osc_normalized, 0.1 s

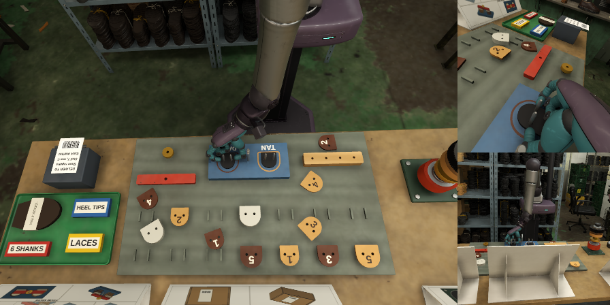R 449 -207 883, 39 3 -92, 9 -100 0, 24, tips 17 20 107, 17 74 108, 7 45 63, -11 43 56, -22 42 51. Base. Camera 743 -155 1634, -39 -6 -92, 0 100 -7

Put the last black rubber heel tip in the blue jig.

[-0.003, 0.002, 0.003, 0.000, 0.000, 0.000, 0.55, 0.005, -0.031, 0.006, 0.000, 0.037, 0.006, 0.000, 0.000, 0.000, 0.000, 0.000, 0.000, 0.000, 0.000, 0.000, 0.000, 0.000, 0.000]
